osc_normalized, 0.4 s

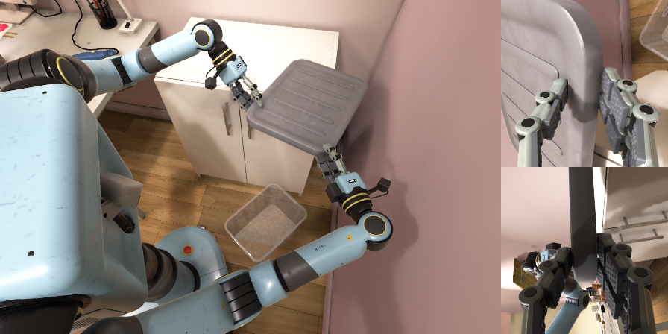R 584 59 890, 6 99 -11, -8 -10 -99, 22. L 471 282 886, 37 -59 -71, -52 51 -69, 29. Camera 292 -246 1466, 14 49 -86, 94 -33 -4

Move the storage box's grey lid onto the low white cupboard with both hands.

[0.202, 0.361, -0.141, 0.001, -0.003, 0.015, 0.99, 0.188, 0.347, -0.134, 0.010, 0.000, 0.026, 1.00]
